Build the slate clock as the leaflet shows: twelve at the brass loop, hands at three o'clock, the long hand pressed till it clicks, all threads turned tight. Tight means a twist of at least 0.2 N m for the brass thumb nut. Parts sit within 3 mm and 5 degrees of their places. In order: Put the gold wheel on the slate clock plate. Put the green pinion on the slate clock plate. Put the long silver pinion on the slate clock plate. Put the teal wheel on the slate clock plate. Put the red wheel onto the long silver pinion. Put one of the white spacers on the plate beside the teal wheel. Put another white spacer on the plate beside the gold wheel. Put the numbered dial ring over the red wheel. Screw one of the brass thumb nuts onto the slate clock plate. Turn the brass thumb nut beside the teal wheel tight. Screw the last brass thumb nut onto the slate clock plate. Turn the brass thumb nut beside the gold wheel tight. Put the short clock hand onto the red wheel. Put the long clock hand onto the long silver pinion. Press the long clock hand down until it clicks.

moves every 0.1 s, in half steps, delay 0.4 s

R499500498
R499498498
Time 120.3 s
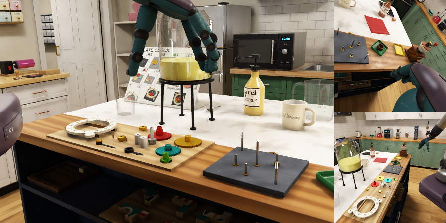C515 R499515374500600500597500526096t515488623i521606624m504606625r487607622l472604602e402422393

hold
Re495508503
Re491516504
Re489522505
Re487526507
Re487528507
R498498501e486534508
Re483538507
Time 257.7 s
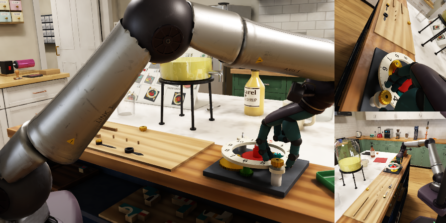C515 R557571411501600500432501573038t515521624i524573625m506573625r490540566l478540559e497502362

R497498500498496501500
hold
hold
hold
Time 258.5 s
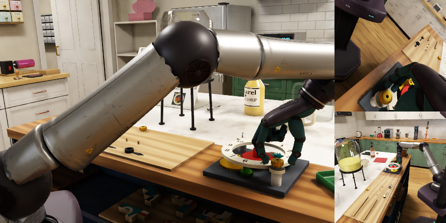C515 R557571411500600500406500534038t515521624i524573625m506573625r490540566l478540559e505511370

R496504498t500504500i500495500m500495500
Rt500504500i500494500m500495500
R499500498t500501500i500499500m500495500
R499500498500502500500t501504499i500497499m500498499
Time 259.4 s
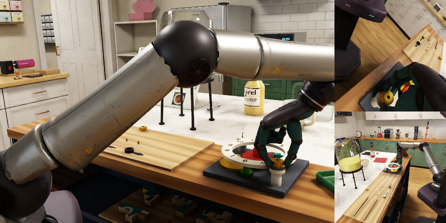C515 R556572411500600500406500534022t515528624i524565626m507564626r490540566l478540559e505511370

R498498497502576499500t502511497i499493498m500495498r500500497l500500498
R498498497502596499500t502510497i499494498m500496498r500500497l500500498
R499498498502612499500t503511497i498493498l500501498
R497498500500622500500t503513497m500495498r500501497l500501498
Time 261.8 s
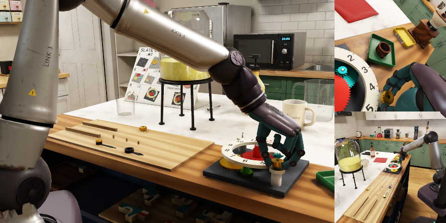C515 R556573411499600501594501466019t514529624i524563625m506562625r490543556l478542551e453481398

R500498500498624501500
R500498500498620501500
R500498500500608500500t506515496
R500498500500592500500
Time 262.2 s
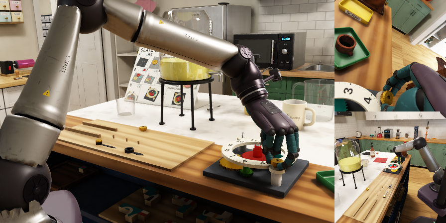C515 R556573411500600501547500412019t513529624i524563625m506563625r490543556l478542551e459492416

R500498500501572502500
R500496497500550503500
R500496497501528502500
R500498497500512500500t506514496i498491497m500494498
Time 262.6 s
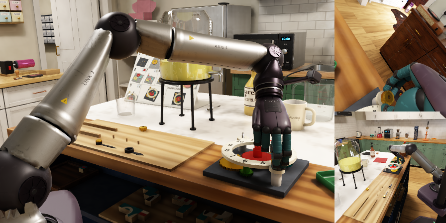C515 R556573411500600500477500403019t513529624i524563625m506563625r490543556l478542551e474505424

hold
hold
hold
R500496497500498500500t503508498i499495499m500497499
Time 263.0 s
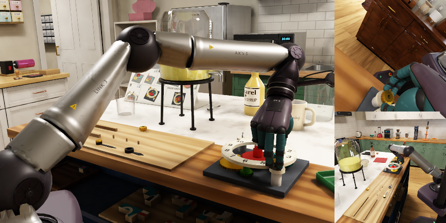C515 R556573411500600500446500416019t514529624i524564625m506564625r490543556l478542551e482512422

R500494497500492500500t500501500i500499500m500499500
R500492497500474500500t500498500i500502500m500502500
R499492498500452500500t501496500i500504500m500504500
R499492498500418500500t501493500i500508500m500508500r500499502l500499501
R497494500500390500500i500507500m500508500r500498504l501498503
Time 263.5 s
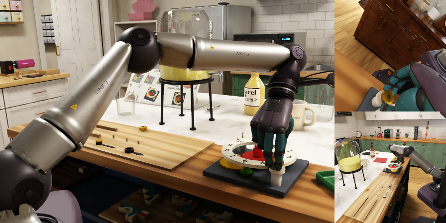C515 R556573411500600500444500417020t514529624i523564625m506564625r490543556l478542551e483512422

R497496500500370500500m500505500r500497505l501498506
R496498501500362500500r500499506
R497498500497360500500
R497498500499358498500r500500504l500500502
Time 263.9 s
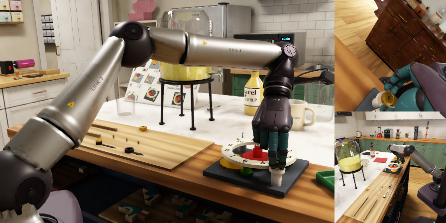C515 R557572411500600500466500406029t515525624i524568626m506568625r490543556l478542551e477507423

R496500501499358498500r500500502l500500502
R496500501499362498500r500500502
R496498501499376498500
R497496500500392497500
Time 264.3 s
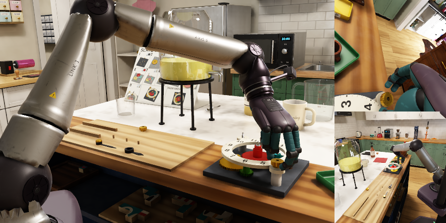C515 R557571411499600501542501409037t515521624i524573625m506573625r490541563l479540557e460492417

R499496498502404499500
R499496498502410499500
R499496496502414499500
R500494497500418497500
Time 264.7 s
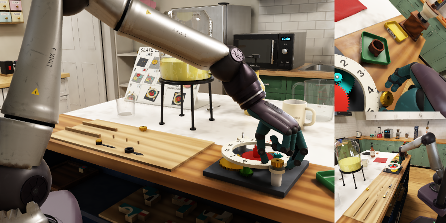C515 R556572411499600500595501468038t515521624i524573625m506573625r490541566l478539559e453481398

R500494497502416499500
R499496498502410499500
R499496498504402499500
R500494500504390499500
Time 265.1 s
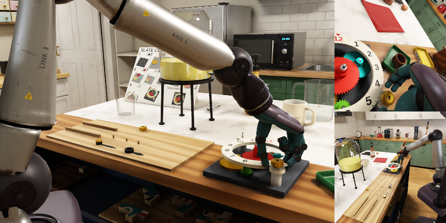C515 R556572411499600499598501522038t515521624i524573625m506573625r490541566l478539559e456477382

R500494500504378499500
R500496500503368500500
R499496498503362500500
R498498497503360500500
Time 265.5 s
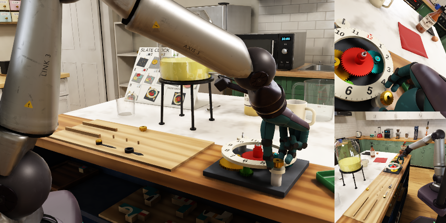C515 R556572411499600498574502567038t515521624i524573625m506573625r490541566l478539559e463479370

R498498497502360503500
R498500497501360502500
R498500497500360503500
R498500497500376503500
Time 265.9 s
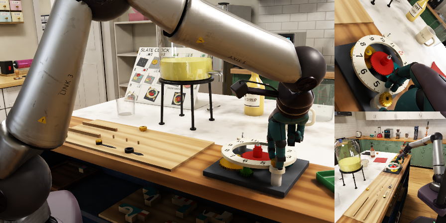C515 R556572412501600499508501600038t515521624i524573625m506573625r490541566l478539559e479487361

R498500497498400504500
R498500497498434501500
R498498497498466501500
hold
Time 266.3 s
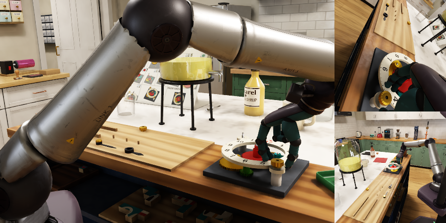C515 R556571412501600501432500573038t515521624i524573625m506573625r490541566l478539559e497502362

hold
hold
R498502501t500502500i500497500m500497500
R498506501t500505500i500495500m500495500
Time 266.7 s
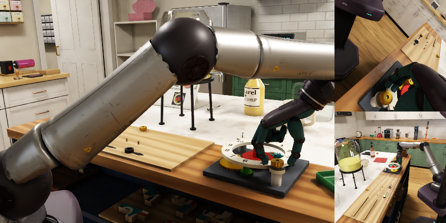C515 R556572411500600501406500535038t515521624i524573625m506573625r490541566l478539559e504510369

R498506501i500495500m500495500
R497506500t500504500i500495500m500495500
Rt500504500i500495500m500495500
Rt500504500i500495500m500495500
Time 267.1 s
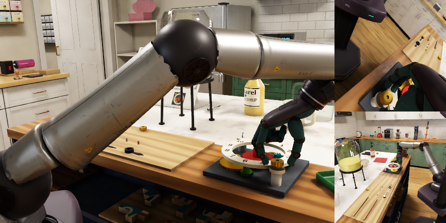C515 R556572411500600500406500534035t515522624i524571626m506572625r490541566l478539559e504510370

Rt500504500i500499500m500495500
Rt500499500m500495500
R499498498500506500500t500502499i500497499m500499499
R499500498500512500500t501507498i499494498m500497498r500500499l501500499
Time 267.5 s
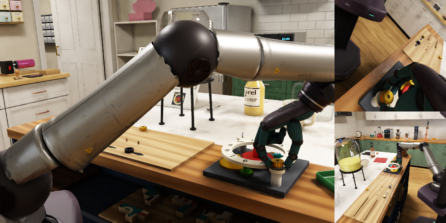C515 R556573412500600500406500534023t515527624i524565626m506565626r490541566l478539559e504511370

R499500498500524500500t501511497i499493498m500496497r500500497l501500497
R499498498500538500500t501510498m500495498
R498498497500558500500r500500497e473466475
R499498498500576500500r500500497l500500498
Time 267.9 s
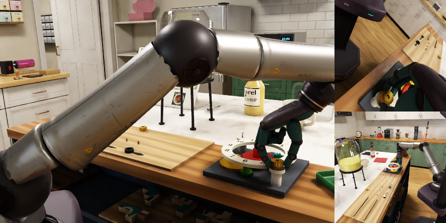C515 R556573412500600500407500536022t515528624i524565626m506563626r490541566l478540559e504510370

R498498497502596499500l500500498
R499498498502612499500t502510498i499494499r500500497l500501498
R499498498502620499500
R497498500500624500500t503511497r500501497l500501498
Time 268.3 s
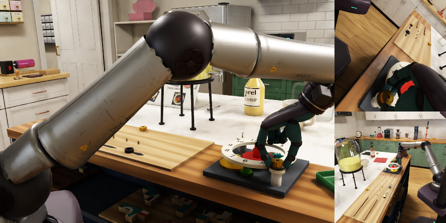C515 R556573412500600500418500558020t514529624i524564625m506563625r490540562l479540556e502507366

R497498500500624500500t503513496i499493498m500495498l500501498
R497498500500626500500t503515496m500494498r500501498l500501498
R497498500500626497500i499493498
R497498500500622497500r499501499
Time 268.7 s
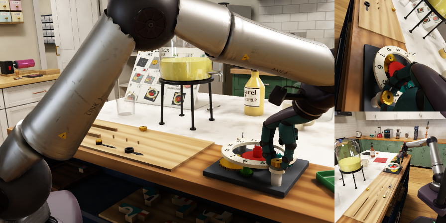C515 R556573411500600500470500595020t514528624i524563626m506562625r490540559l479541554e491496360

R496498501500614497500t504515496l500500499
R496498501499602498500
R497498502499594498500
R497498502499586498500
